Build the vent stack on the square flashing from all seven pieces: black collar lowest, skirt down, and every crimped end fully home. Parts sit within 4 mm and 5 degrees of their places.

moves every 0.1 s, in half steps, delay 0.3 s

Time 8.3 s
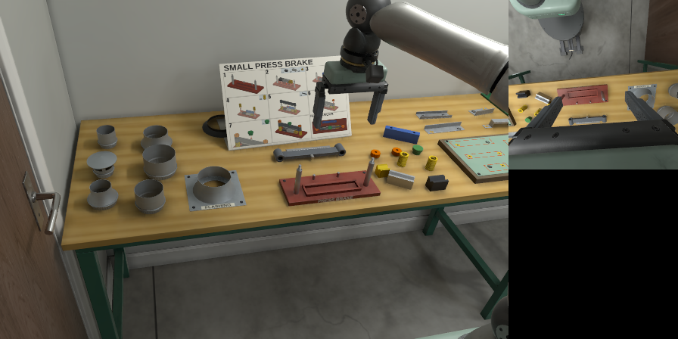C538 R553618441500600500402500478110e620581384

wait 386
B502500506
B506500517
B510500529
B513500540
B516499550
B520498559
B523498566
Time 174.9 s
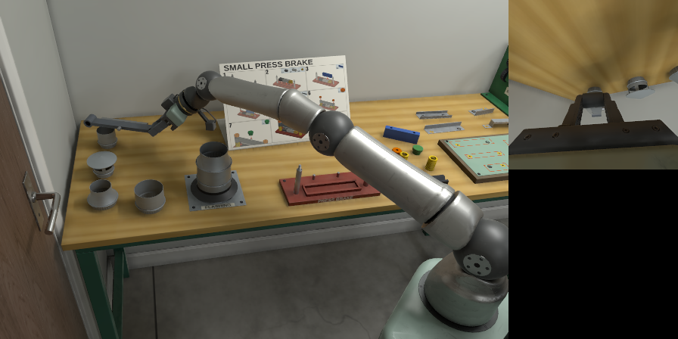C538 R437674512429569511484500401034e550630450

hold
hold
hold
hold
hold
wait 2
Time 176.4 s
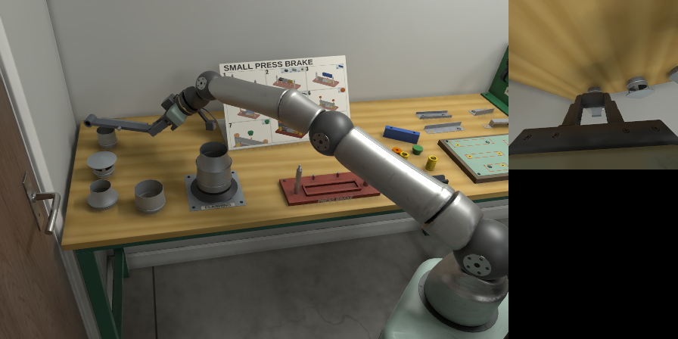C538 R437674512429569511484500401034e550630450

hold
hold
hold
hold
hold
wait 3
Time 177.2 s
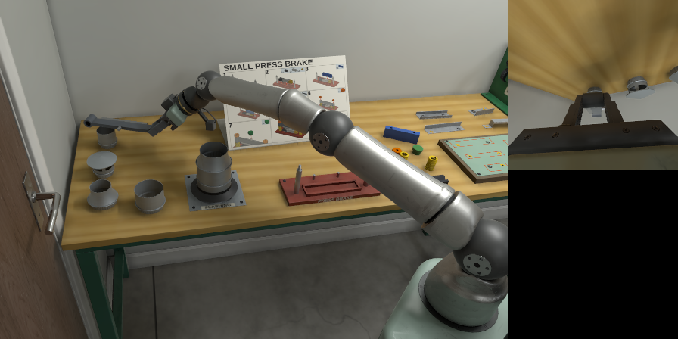C538 R437674512429569511484500401034e550630450

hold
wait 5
R494498503
R493506504
R494512503
R496512502
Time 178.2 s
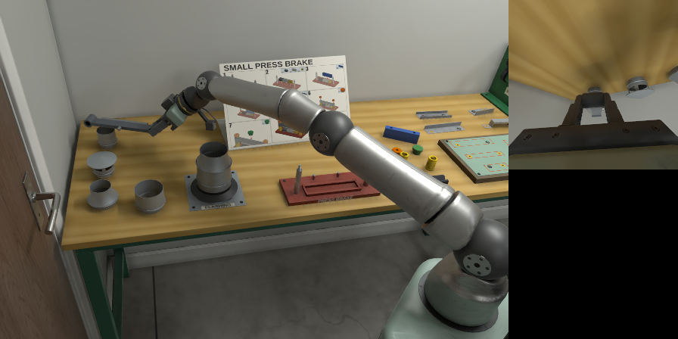C538 R437674512429569511484500401034e550630450

R497506503
R499504501
R501498501
R506492500
R513492501
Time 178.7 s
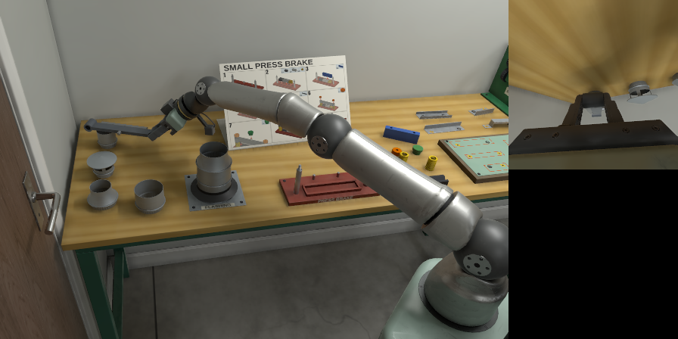C538 R436678512429569511484500401034e549632450

R514492500
R516492498
R516494498
hold
hold
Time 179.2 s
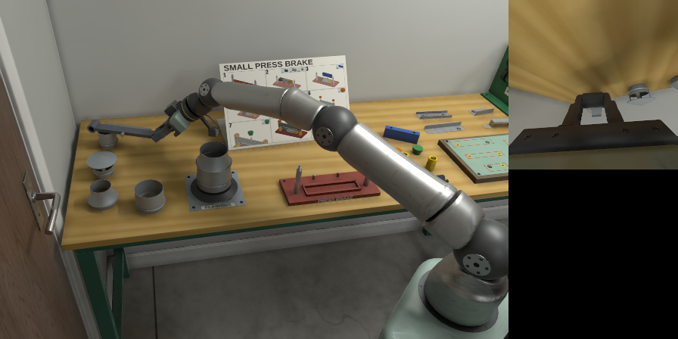C538 R439679512429569511484500401034e553624450

hold
hold
hold
hold
hold
hold
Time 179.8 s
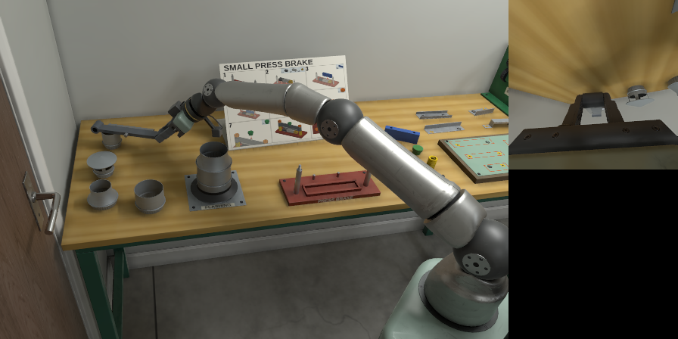C538 R441679512429569511484500401034e553622450

hold
hold
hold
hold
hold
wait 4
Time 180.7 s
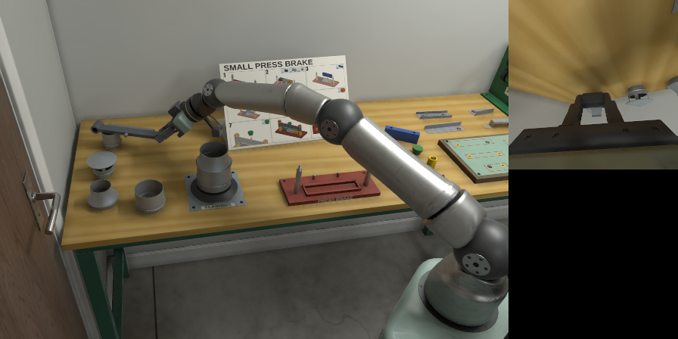C538 R441679512429569511484500401034e553623450

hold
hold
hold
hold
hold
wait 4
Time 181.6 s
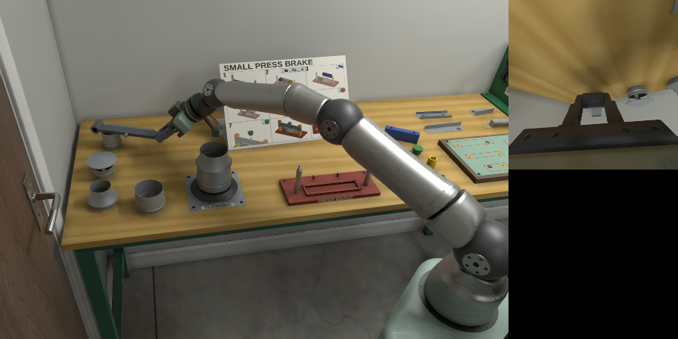C538 R441679512429569511484500401034e553623450

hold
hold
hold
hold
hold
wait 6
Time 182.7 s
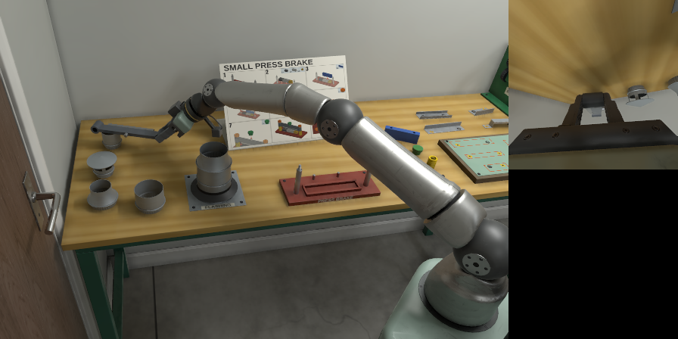C538 R441679512429569511484500401034e553623450

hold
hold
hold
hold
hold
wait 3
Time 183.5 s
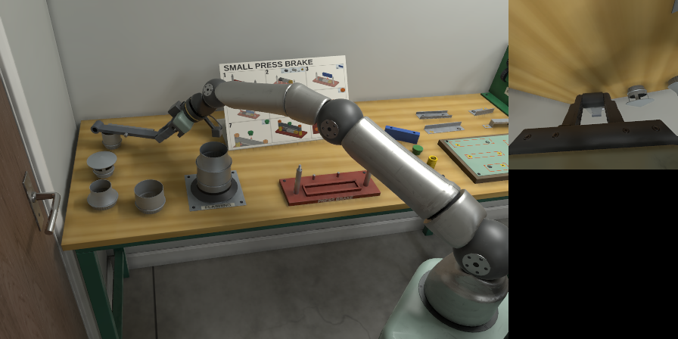C538 R441679512429569511484500401034e553623450

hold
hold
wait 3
R508492500
R518492498
R530492498
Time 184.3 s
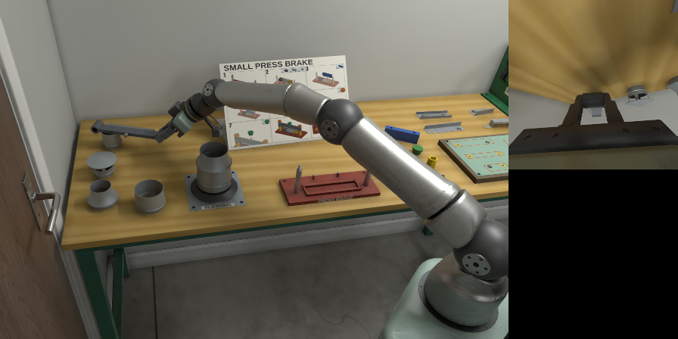C538 R441679512429569511484500401034e553623450

R535494495
R544492495
R546492492
R548494493
R548494493e531460502
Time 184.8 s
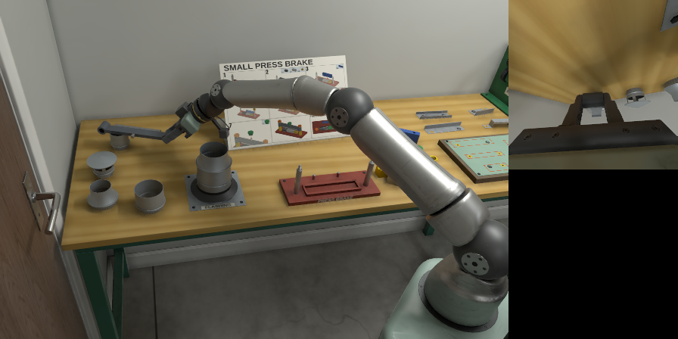C538 R448679511428569511484500401034e561612451

R549494492e534462502
R548494490e544464509
R549494492e547468514
R549494492e550472517
R549492492e550476517
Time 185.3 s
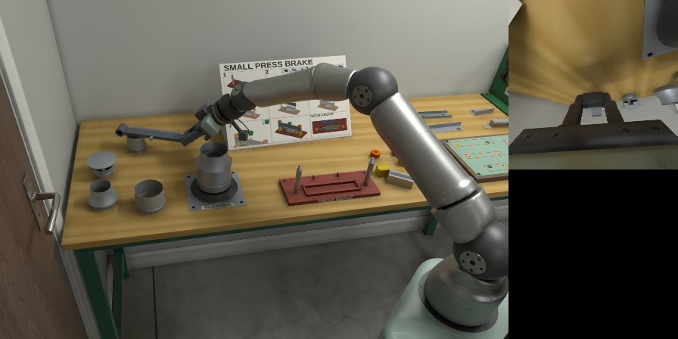C538 R462679508428569511484500401034e570600451

R549492495e551478516
R548494493e550480517
R546494492e553482517
R545494493e550486517
R538494495e546490516
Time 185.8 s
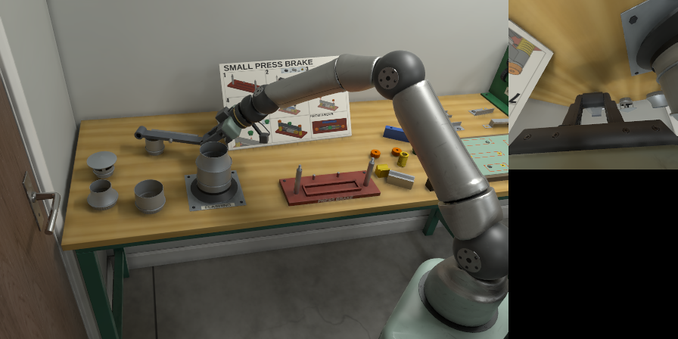C538 R476679506429569511484500401034e582592452

R528494496e537494516
R520492497e530498515
R508488497e520500511
R499482501e513500507
R494472500e510496501
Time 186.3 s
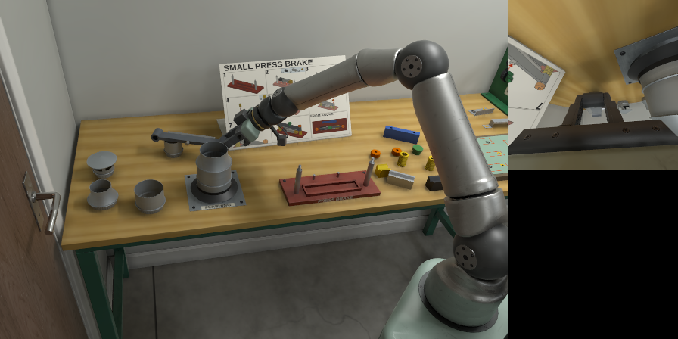C538 R487679505429569511484500401034e590588453

R499466501e511492500
R499466501e513494501
R497476500e513498504
Re512502508
R499490501e513502512
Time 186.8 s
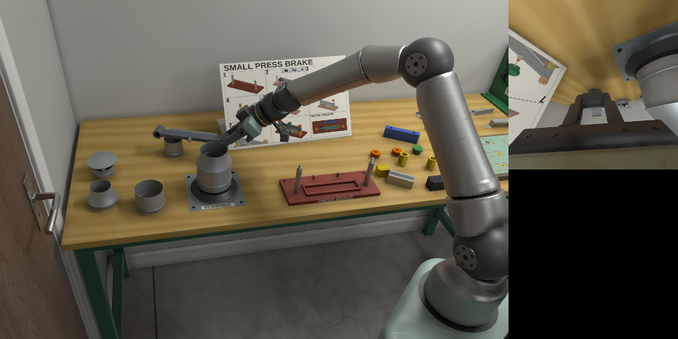C538 R488674504429569511484500401034e590586450

Re512504514
Re512504514
Re513504512
Re512504511
Re512504511
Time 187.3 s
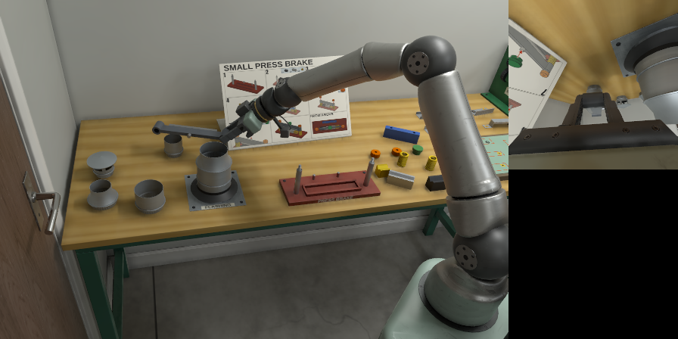C538 R487672505429569511484500401034e590585449

Re513504512
Re512504514
Re512504514
Re512504514
Re512504514
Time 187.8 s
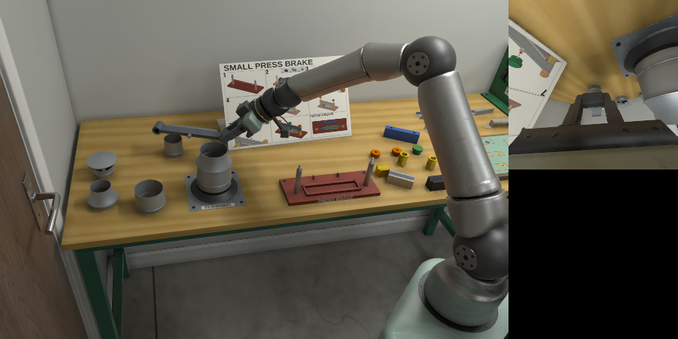C538 R487672504429569511484500401034e590585449

Re510504512
Re510504512
Re510504512
Re512504511
Re512504511
Re512504514
Re512504514
Re512504514
Re512504514
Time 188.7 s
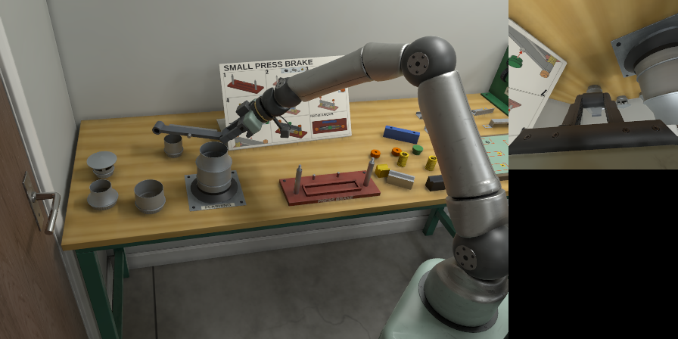C538 R487672505429569511484500401034e590585449

Re512504514
Re512504514
Re512504514
Re512504514
Re512504514
Re512504514
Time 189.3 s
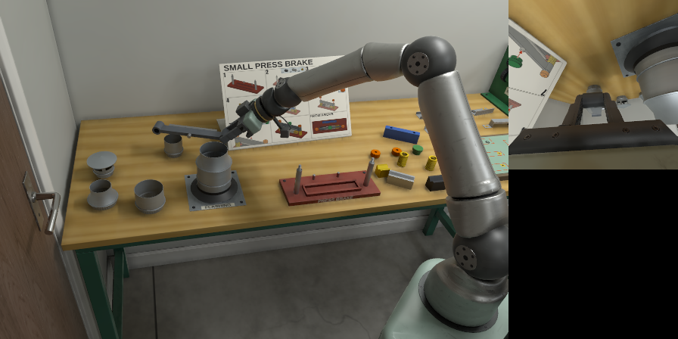C538 R487672505429569511484500401034e590585449

Re512504514
Re512504514
Re512504514
Re512504514
Re512504514
Re512504514
Re512504514
Re512504514
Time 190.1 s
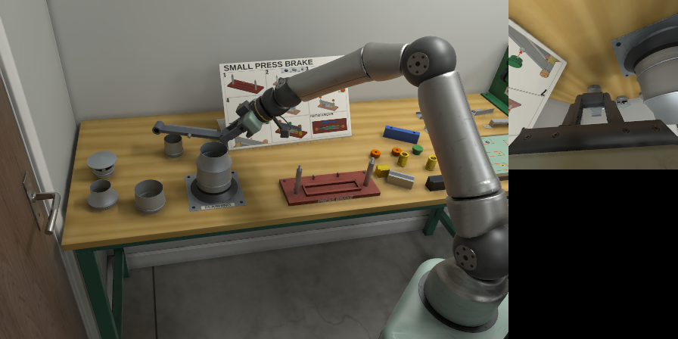C538 R487672505429569511484500401034e590585449

Re512504514
Re512504514
Re512504514
Re512504514
Re512504514
Re512504514
Re512504514
Re512504514
Re512504514
Re512504514
Re512504514
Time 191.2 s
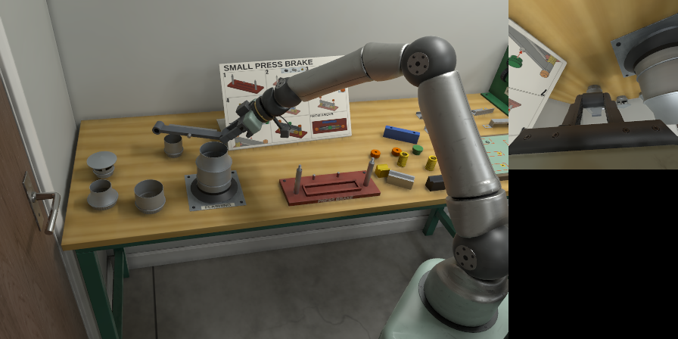C538 R487672505429569511484500401034e590585449

Re512504514
Re512504514
Re512504514
Re512504514
Re512504514
Re512504514
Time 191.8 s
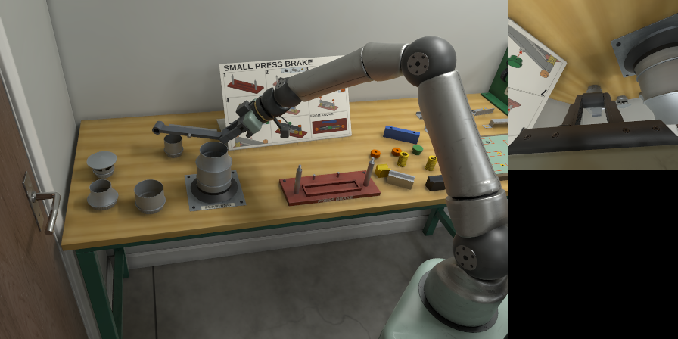C538 R487672505429569511484500401034e590585449

Re512504514
Re512504514
R507492501e517502514
R520488505e527496512
R538488509502498507500e541494515
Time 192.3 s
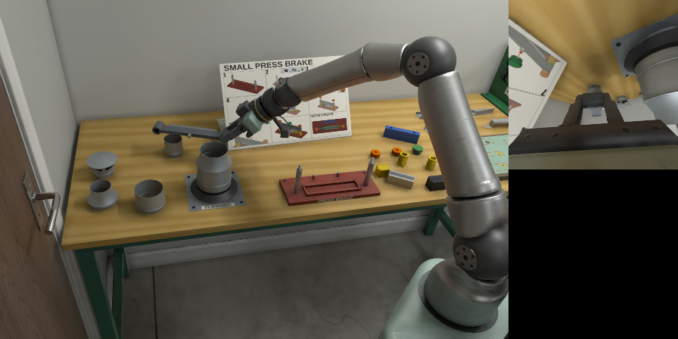C538 R487672505429569511484500401034e590585449

R557490513502496507500e554492518
R575494516502494507500e566492518
R590494519502492507500e573494519
R598500519500488506500e575498519
R600504520500488506500e573502519
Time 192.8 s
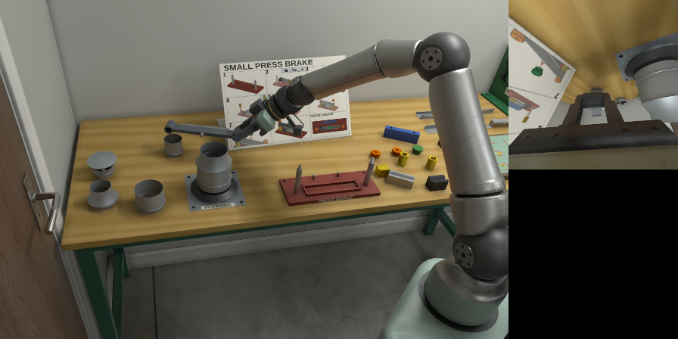C538 R500671507428569509488500401034e600583451

R598506519502488507500e568504518
R601508519502486507500e564506517
R599510517500484506500e558510517
R598514519500486506500e556514517
R598518519500488506500e556518517
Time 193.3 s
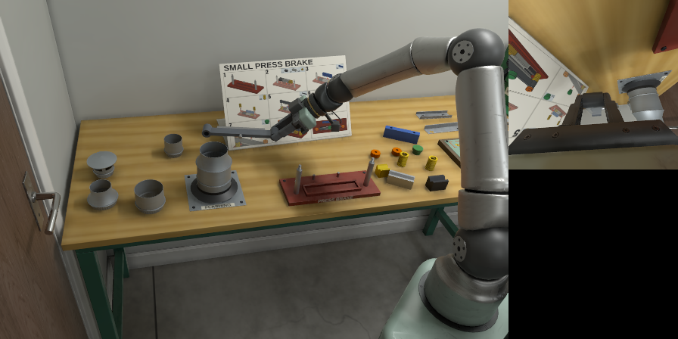C538 R528674512427568499502500400034e617582454

R599520517500488506500e554520518
R598522516499488507500e553522520
R597524517499490507500e550524520
R588526518500492506500e546526519
R574528512500494506500e541526517
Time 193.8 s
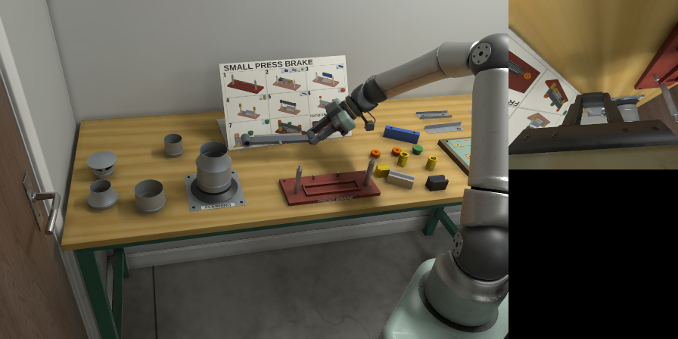C538 R556680517428568489516501401034e630586458

R553526509499496507500e533524518
R534522505497498506500e524522515
R516516501e516518512
R506514500e512516511
R500508500e510512510
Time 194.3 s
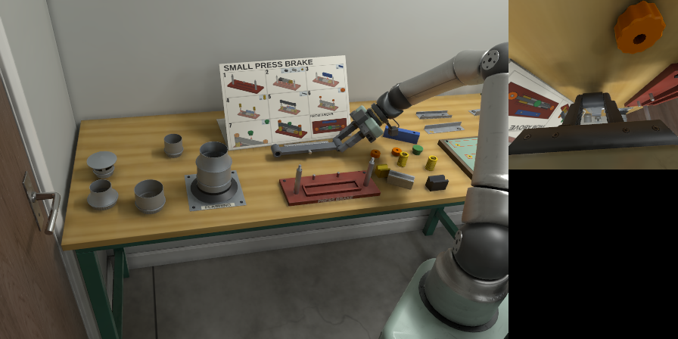C538 R574688521429568485522501402034e638592462

Re509508505
Re507504501
Re507504501
Re507504501
Re507504501
Re506502503
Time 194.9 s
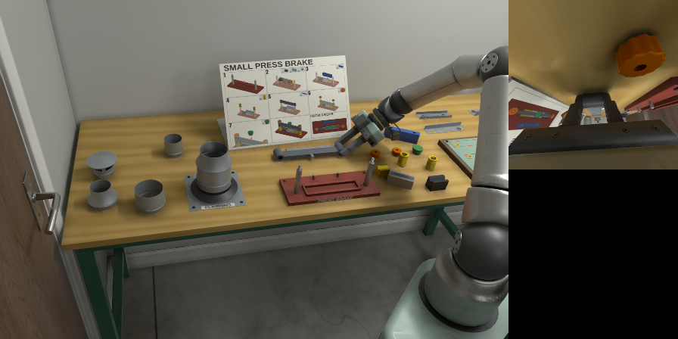C538 R575691521428568485522501402034e639593463

Re506502503
Re507504501
Re507504501
R500496500499500504500e506504500
Re506504500
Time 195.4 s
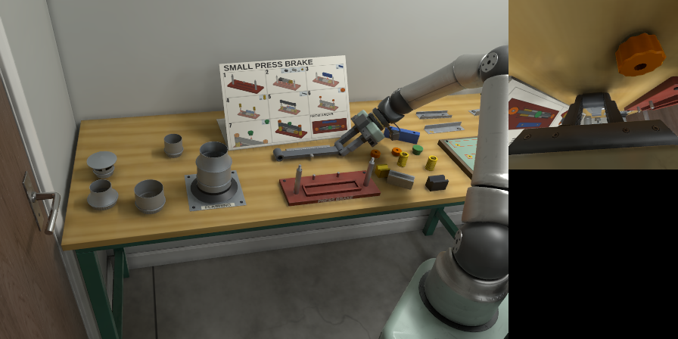C538 R574691521428568484522501402034e639593463

Re507502501
Re507500501
Re507502501
Re506504500
Re506502500
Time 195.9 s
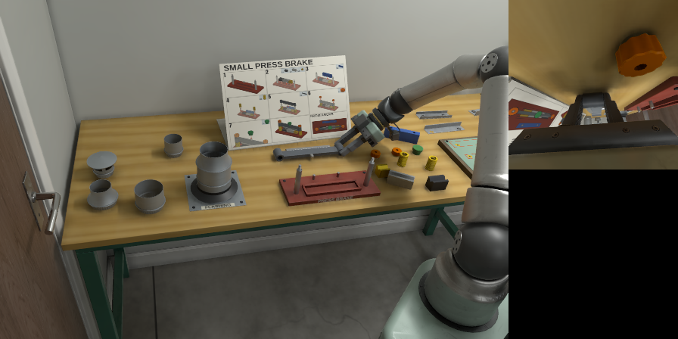C538 R574691521428568484522500402034e639593464

Re507502501
R500498500e509506503
Re509506503
R500498500499500504500e506504503
Re504504501
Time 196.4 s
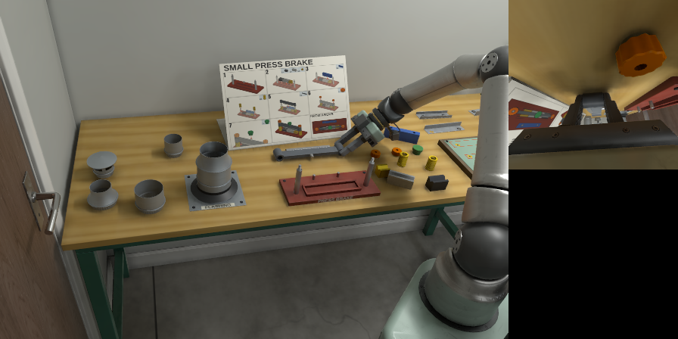C538 R574691521428568484522500402034e639593464

Re506502500
Re506502500
Re506502500
R500496500500500506500
hold
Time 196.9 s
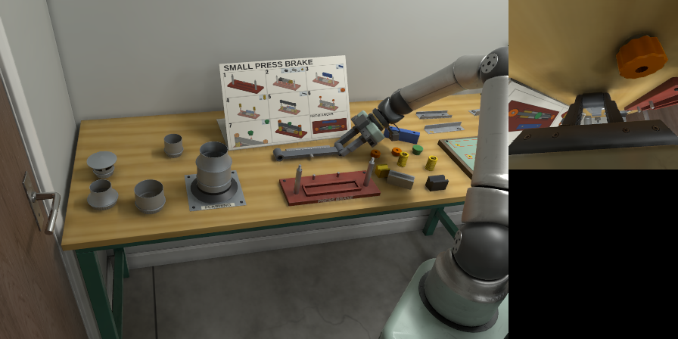C538 R574691521428567484522500402034e639594464

hold
hold
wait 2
R500500500500500500540
R500500500500500500540
R500502500499500501540
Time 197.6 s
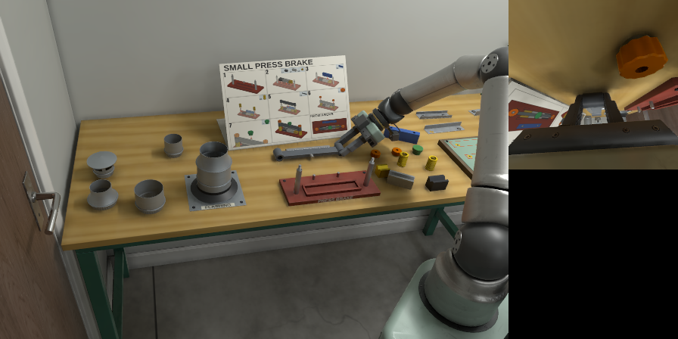C538 R574691521428567484522500402034e639594464

R501502499499500501522
R500500500
hold
R500500500
R501498499
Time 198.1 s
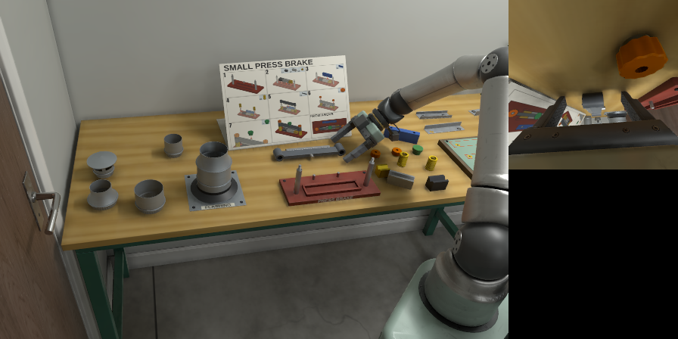C538 R574691521428567484522500402096e639594464

R500490500
R499476499500500497500
R489460497
R469450492501502496500
R447444486503504494500
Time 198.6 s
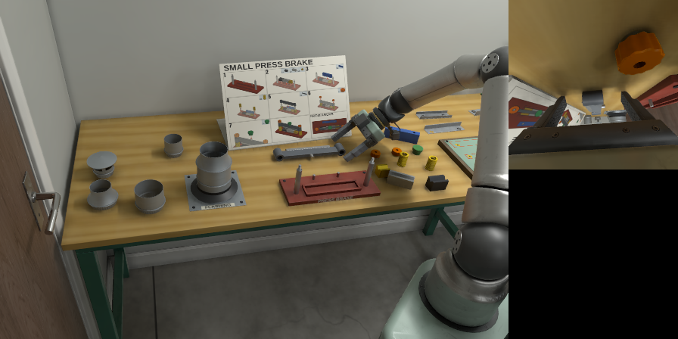C538 R574688521428568484522500402096e639592462

R429442479503508491500
R419444475501510487500
R413448472501512484500
R411454468501514484500
R410458467501516484500
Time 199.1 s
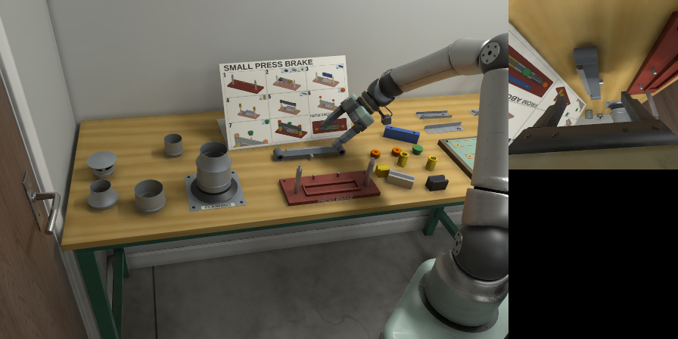C538 R561675517432572488517500401096e631584455

R410460467502516483500
R410462464502516483500
R411466463500518483500
R410470461500518483500
R410474458500518483500
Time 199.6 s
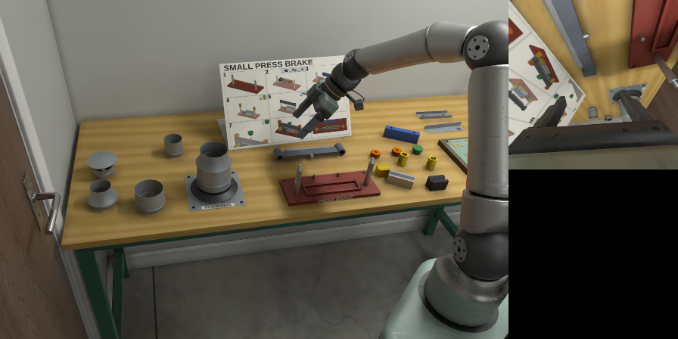C538 R536662508444583498503500400096e615574442

R411478457498520484500
R410480456498520484500
R408484454498518484500
R408488451497518486500
R407490450495518487500
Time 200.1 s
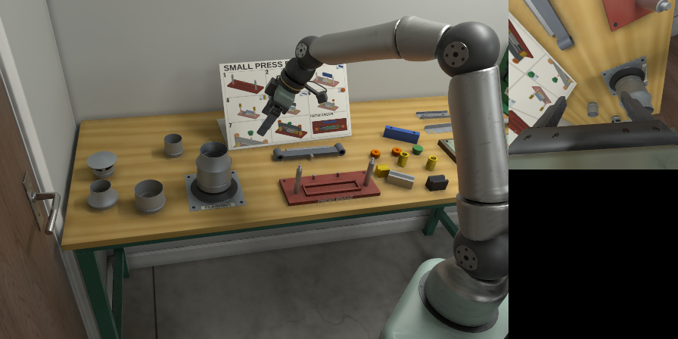C538 R508654495459591507483500401096e595573432

R408494449497518489500
R411498448497518492500
R410502447497516492500
R410508447497514492500
R409516444497514494500
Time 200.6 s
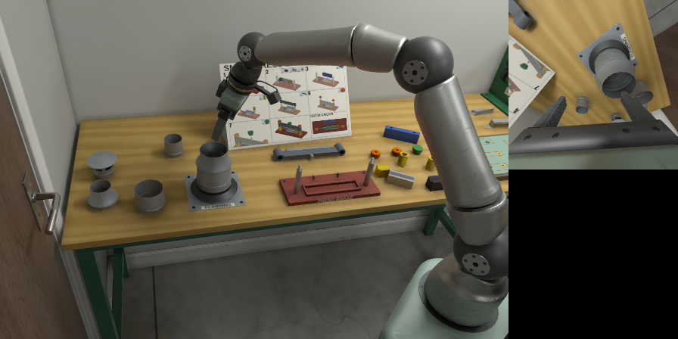C538 R485652482471595510468500405096e579579429

R412520441498514496500
R415528444498512496500
R417538446497512497500
R424550450499510499500
R437564454499508499500
